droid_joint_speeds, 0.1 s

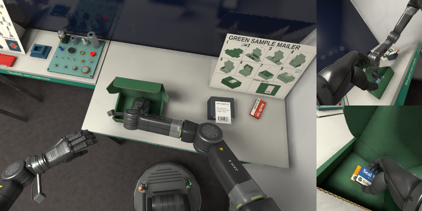R joints 64 -10 -84 62 24 -85 90, 516 123 835, 0 0 -100, 97 -26 0, 54, tips 15 11 124, 21 80 126, 4 80 126, -12 79 122, -27 79 109. L joints 49 103 -76 116 9 50 63, 318 304 1035, 28 -64 -72, -35 63 -70, 76, tips 14 -1 124, 21 -91 125, 3 -92 125, -12 -92 122, -27 -94 107. Torso joints 327. Base. Camera 218 48 1715, 33 -3 -94, -9 -100 0

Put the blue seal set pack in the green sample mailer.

[0.00, 0.00, 0.00, 0.00, 0.00, 0.00, 0.00, 0.41, 0.001, -0.012, 0.001, 0.000, 0.016, 0.001, 0.000, 0.014, 0.001, 0.000, 0.014, 0.000, 0.000, 0.014, 0.000, 0.00, 0.00, 0.00, 0.00, 0.00, 0.00, 0.00, 0.21, 0.000, 0.000, 0.000, 0.000, 0.000, 0.000, 0.000, 0.000, 0.000, 0.000, 0.000, 0.000, 0.000, 0.000, 0.000, 0.000, 0.000, 0.000, 0.00]
